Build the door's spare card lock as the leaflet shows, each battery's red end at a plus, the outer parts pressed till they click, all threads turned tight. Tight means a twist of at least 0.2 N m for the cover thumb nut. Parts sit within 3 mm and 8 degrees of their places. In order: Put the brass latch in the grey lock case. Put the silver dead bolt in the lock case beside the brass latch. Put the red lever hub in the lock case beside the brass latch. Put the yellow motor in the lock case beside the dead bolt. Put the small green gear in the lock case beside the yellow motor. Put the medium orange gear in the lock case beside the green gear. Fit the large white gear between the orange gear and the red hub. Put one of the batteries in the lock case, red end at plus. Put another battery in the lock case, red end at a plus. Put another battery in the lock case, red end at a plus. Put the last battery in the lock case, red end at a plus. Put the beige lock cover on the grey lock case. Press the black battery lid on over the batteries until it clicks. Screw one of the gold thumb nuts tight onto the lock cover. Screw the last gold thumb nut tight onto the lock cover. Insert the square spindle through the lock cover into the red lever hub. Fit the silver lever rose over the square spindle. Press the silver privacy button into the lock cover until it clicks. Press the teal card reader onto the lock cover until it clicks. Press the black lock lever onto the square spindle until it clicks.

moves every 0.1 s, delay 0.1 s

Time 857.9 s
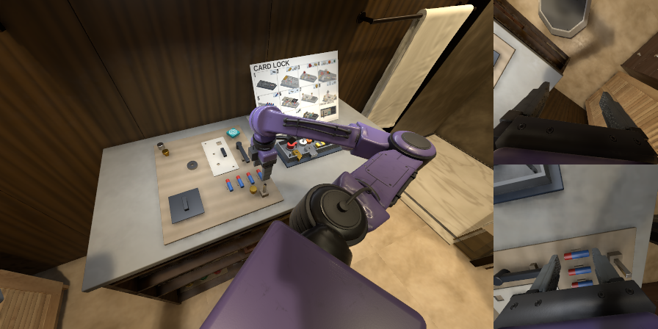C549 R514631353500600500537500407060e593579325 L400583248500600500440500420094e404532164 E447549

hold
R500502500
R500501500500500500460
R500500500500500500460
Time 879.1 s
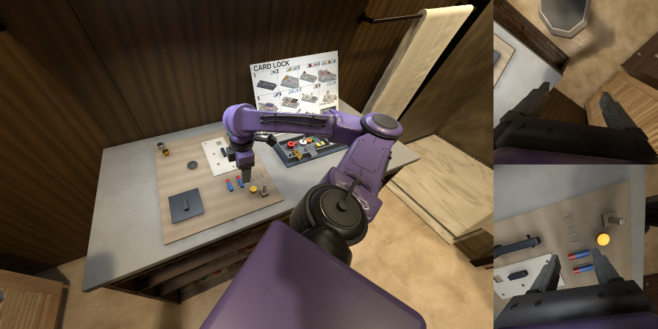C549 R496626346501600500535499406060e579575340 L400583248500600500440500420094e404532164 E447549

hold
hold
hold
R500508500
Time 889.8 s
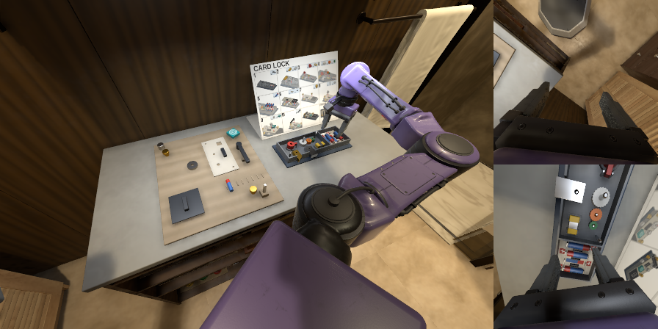C550 R583620396501600501423500564060e600570312 L400583248500600500440500420094e403532164 E447549

R444499468499458501500
R445500469499458501500e503509494
R445501469499458501500
R445501469499458500500
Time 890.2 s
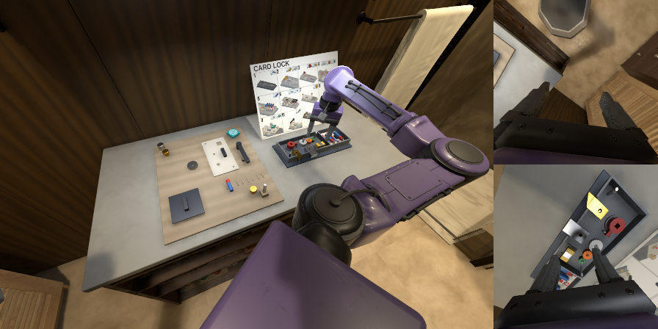C549 R566619386501600501403500525060e601572310 L400583248500600500440500420094e403532164 E447549

R445501469499458500500
R444500469499458500500
R445500469499458501500
R445500469499458501500
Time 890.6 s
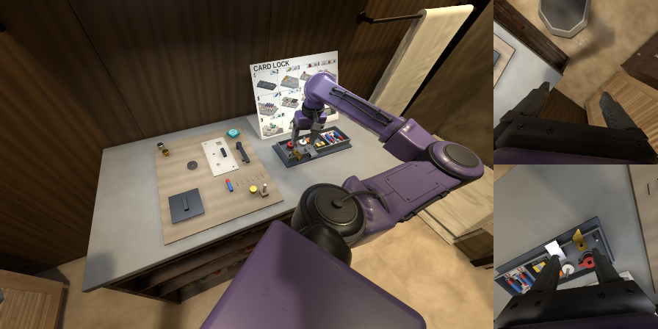C549 R549619377501600500402501480060e600574312 L400583248500600500440500420094e403532164 E447549

R445500469500458501500
R445500470500459500500
R445500470500459500500e487505525
R446500470499459500500e483506529
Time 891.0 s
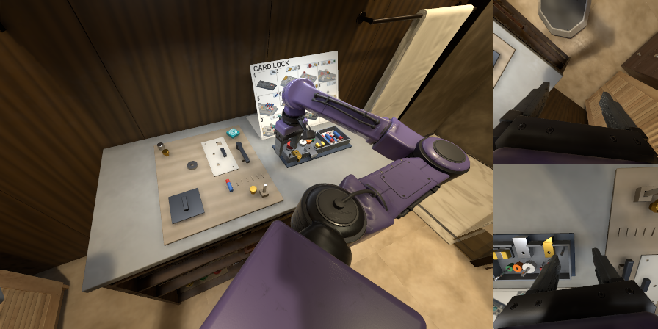C549 R534619369500600500417501444060e598575316 L400583248500600500440500420094e403532164 E447549

R446500469499458500500
R446500469499458500500
R445501469500458500500
R445502470500459501500
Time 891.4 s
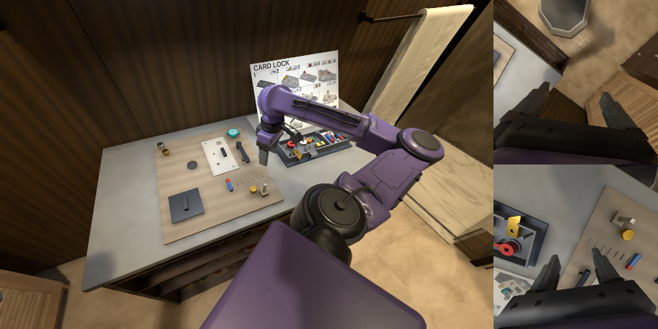C549 R517619359501600500450500413060e593576325 L400583248500600500440500420094e404532164 E447549

R446504470500459501500
R446506470499459501500
R447510470500459500500
R451516472500460500500
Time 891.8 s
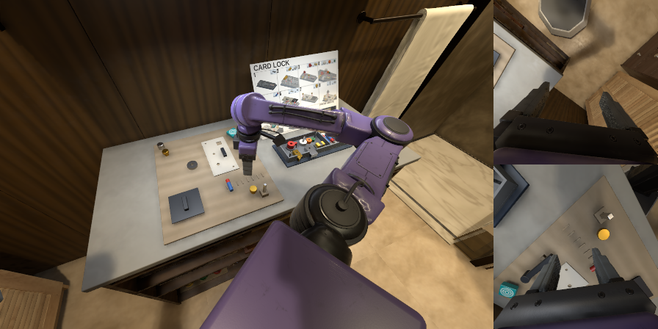C549 R498620349501600500498500400060e579575340 L400583248500600500440500420094e404532164 E447549

R458522476500463500500
R471519483499473501500
hold
hold
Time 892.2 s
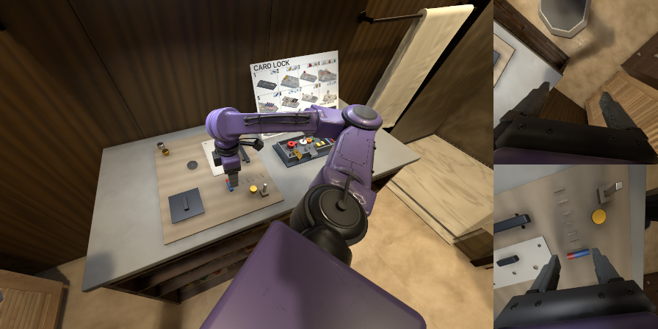C549 R486626342501600500534500406060e569574347 L400583248500600500440500420094e404532164 E447549

hold
hold
hold
R500509500
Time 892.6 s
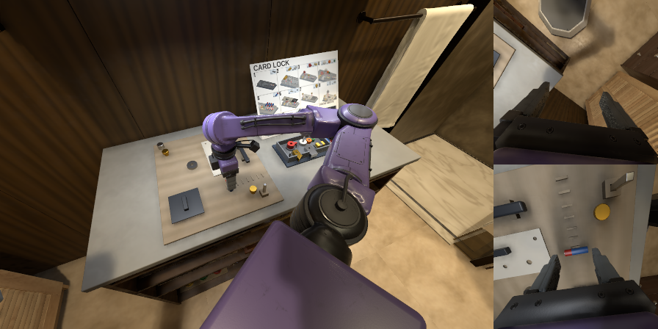C549 R485627342500600500537500407060e569574347 L400583248500600500440500420094e403532164 E447549

R501516500
R501520500
R501518500
R500512500
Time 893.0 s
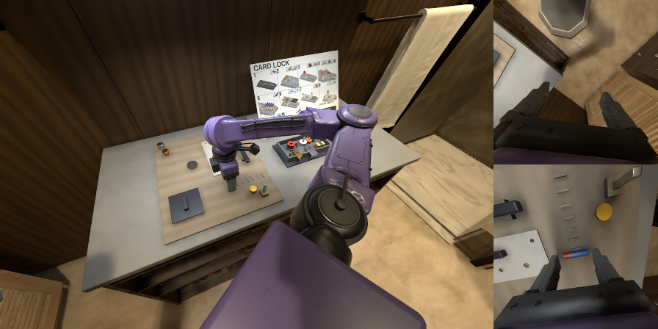C549 R485630342500600500537499407060e569574347 L400583248500600500440500420094e404532164 E447549

hold
hold
R500500500501500500460
R500500500501500500460
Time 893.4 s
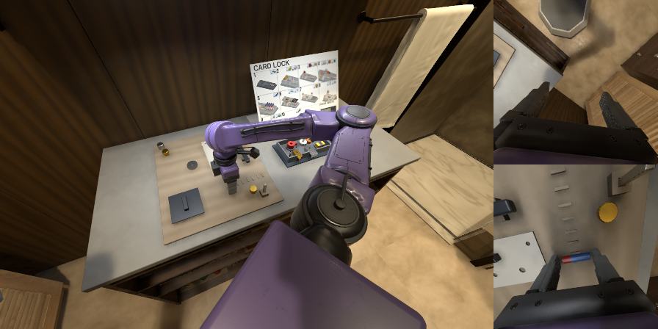C549 R485633341500600500537500407057e569575347 L400583248500600500440500420094e404532164 E447549

R500500500500500500460
R500500500500500500490
R501497500500500500490
R503486502500500500490
R508473505
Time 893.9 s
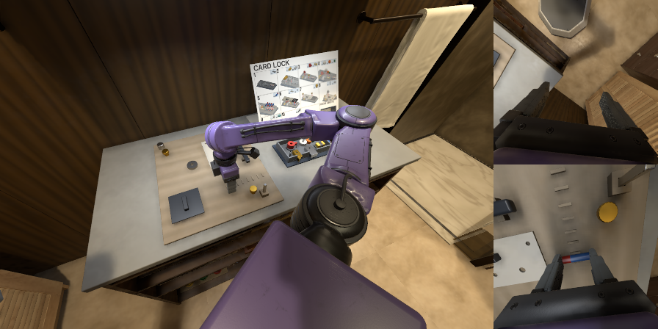C549 R485633341500600500537500407049e569575347 L400583248500600500440500420094e404532164 E447549

R522464514
R538462524
R554468535
R565476541e549506459
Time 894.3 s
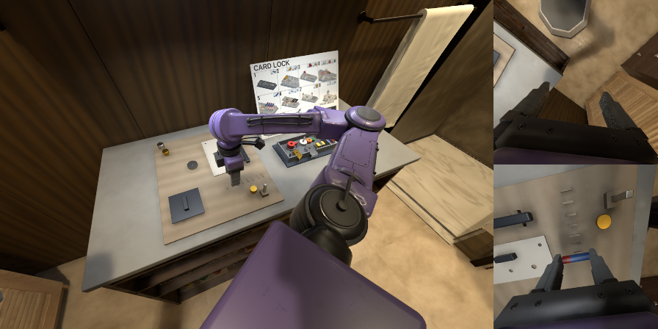C549 R492623346500600500537500407049e578575341 L400583248500600500440500420094e404532164 E447549

R572485545
R575492546
R576497546
R577500546
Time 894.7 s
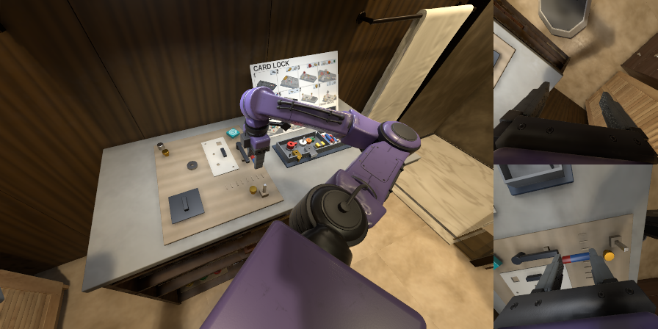C549 R510618358499600500537500407049e589577330 L400583248500600500440500420094e403532164 E447549

R578501545
R579501545
R579501544
R579500543
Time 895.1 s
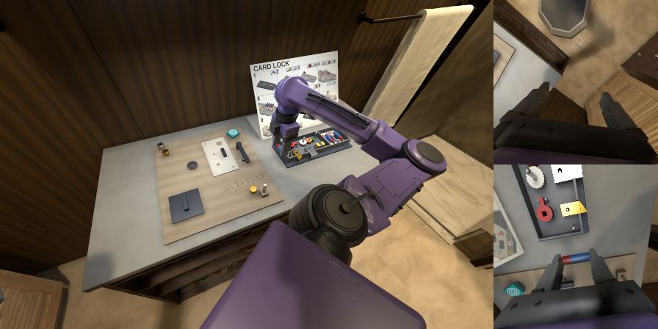C549 R537618373499600500537500407049e597582317 L400583248500600500440500420094e403532164 E447549

R580500542
R580500541
R581502541e497513502
R580504540
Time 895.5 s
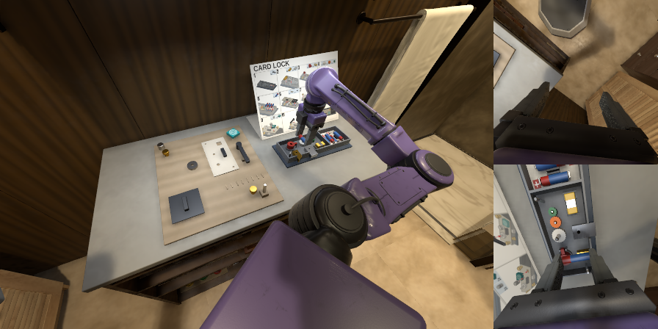C549 R561618386499600499537500407049e598584314 L400583248500600500440500420094e403532164 E447549

R579508539
R577513537
R567521532
R554526525
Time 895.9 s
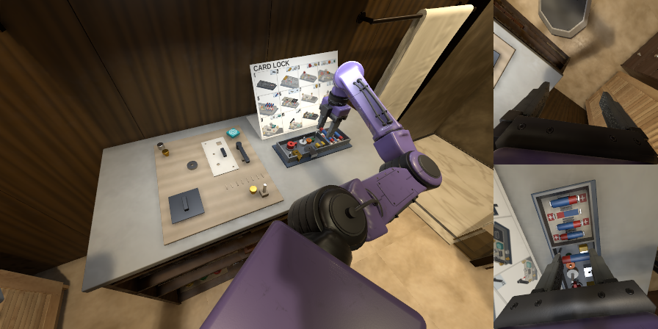C549 R585620398499600499537500407049e595587319 L400583248500600500440500420094e403532164 E447549

R535523515
hold
hold
R502501501
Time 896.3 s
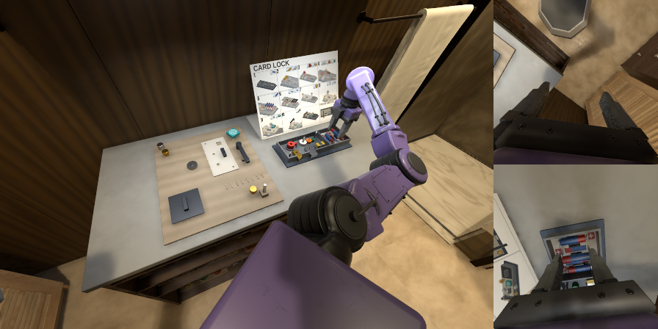C550 R596627403500600500537500407049e594589321 L400583248500600500440500420094e403532163 E447549

hold
hold
hold
R500505500
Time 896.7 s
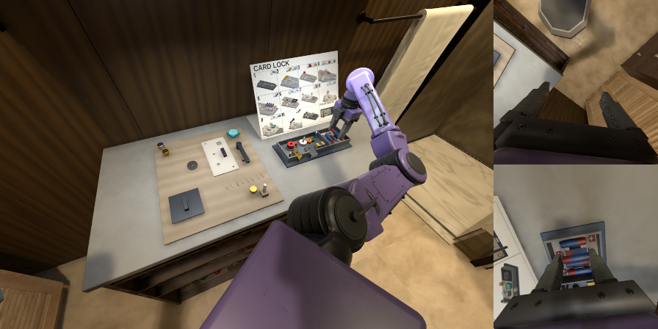C549 R597627403500600500537500407049e594589321 L400583248500600500440500420094e403532164 E447549

R500509500
R500513500
R500512500
R500509500
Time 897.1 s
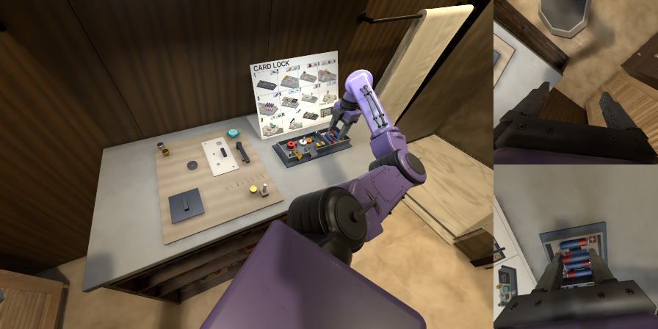C549 R597629403500600500537500407049e594590321 L400583248500600500440500420094e403532164 E447549

hold
hold
hold
R500503500500500500510
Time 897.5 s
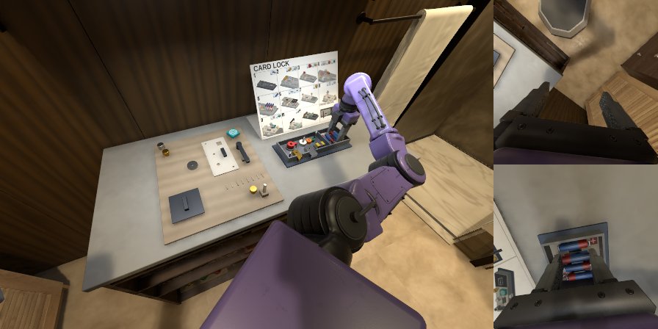C549 R597631404500600500537500407049e594590321 L400583248500600500440500420094e404532164 E447549

R501503500500500500504
R501501500
R501498500
R500493500e499501502
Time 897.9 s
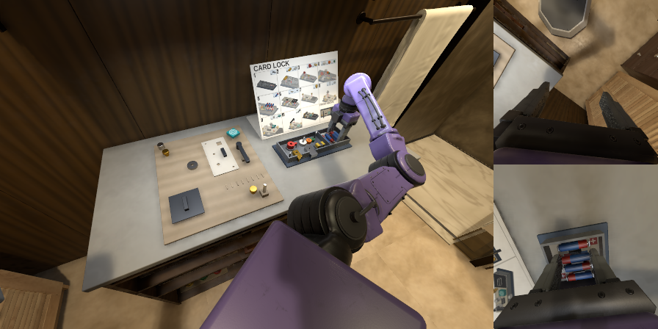C549 R597631404500600500537500407053e594590321 L400583248500600500440500420094e404532164 E447549

R500488500
R499485500
hold
R500494500
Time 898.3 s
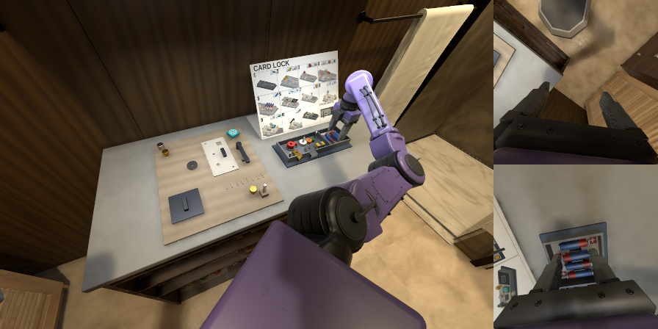C549 R596628403500600500537500407053e593590321 L400583248500600500440500420094e403532164 E447549

hold
hold
hold
R500499499500500500473
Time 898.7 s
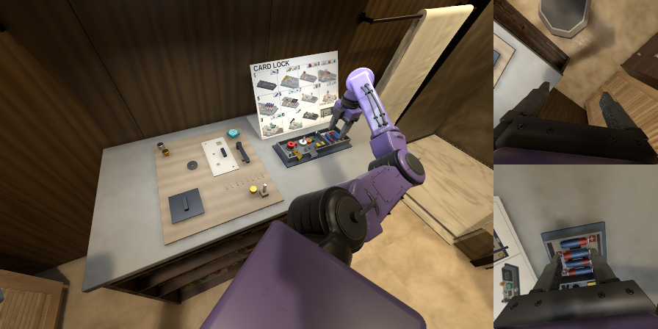C550 R597627403500600500537500407053e593590321 L400583248500600500440500420094e403532164 E447549

hold
hold
R500500500
R500504500
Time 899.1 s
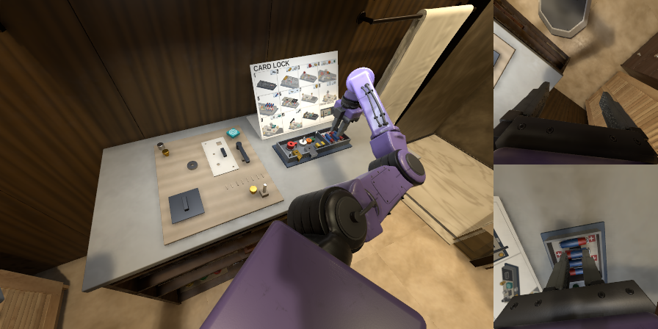C549 R597627403500600500537500407026e593590321 L400583248500600500440500420094e403532164 E447549

R500510500
R500516500
R500520500
R500518500
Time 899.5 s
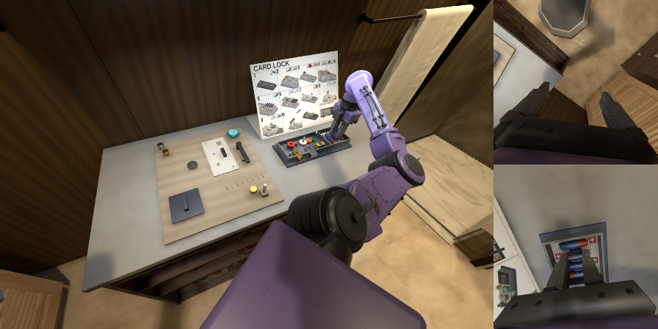C549 R597630404500600501537500407026e593591321 L400583248500600500440500420094e404532164 E447549

R500515500
hold
hold
hold
R501506501
